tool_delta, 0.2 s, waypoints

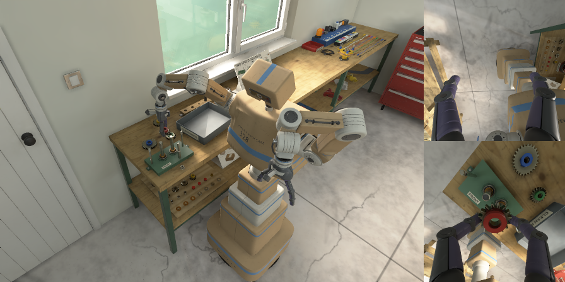R -258 938 1145, 0 100 0, 4 0 100, 48, tips 0 -32 145, 0 33 146. L 237 784 616, 0 100 0, -68 0 73, 126, tips 0 75 146, 0 -74 147. Base. Camera 1151, 0 66 75, 100 0 0

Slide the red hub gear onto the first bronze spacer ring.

R503497503500500500485t500535486i500450475 L500500500 B500500500
